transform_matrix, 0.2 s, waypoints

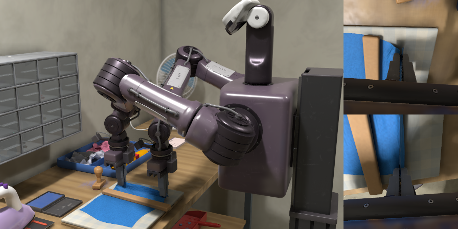R 338 -10 867, -1 -6 -100, -9 -99 7, 2. L 502 -29 868, 0 -7 -100, -10 -99 7, 4. Base. Camera -146 1047 1405, 38 -89 -24, -92 -39 -1
right matrix: 0.996 -0.092 -0.012 0.338 -0.092 -0.994 -0.064 -0.010 -0.006 0.065 -0.998 0.867; gripper: 0.002
left matrix: 0.995 -0.099 0.002 0.502 -0.099 -0.993 -0.066 -0.029 0.009 0.065 -0.998 0.868; gripper: 0.004
base: 0.000 0.000 0.000

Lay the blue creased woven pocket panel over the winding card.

right matrix: 0.996 -0.091 -0.015 0.340 -0.092 -0.990 -0.110 -0.002 -0.005 0.111 -0.994 0.873; gripper: 0.001
left matrix: 0.995 -0.097 -0.002 0.503 -0.097 -0.989 -0.113 -0.022 0.009 0.113 -0.994 0.874; gripper: 0.000
